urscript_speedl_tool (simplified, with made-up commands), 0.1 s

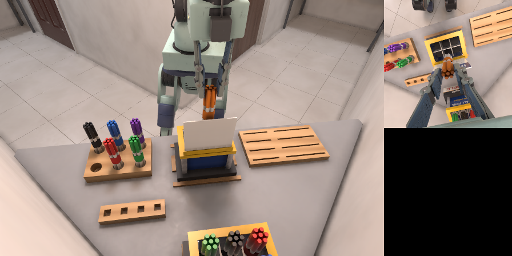R 41 303 409, 0 100 0, 99 0 12, 29. Base. Camera 625, 0 73 68, 100 0 0

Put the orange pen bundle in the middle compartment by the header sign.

speedl(in_tool([-0.001, 0.001, 0.135, 0.00, 0.00, 0.00]), a=5)
rq_move(255)
set_base([0.000, 0.000, 0.00])
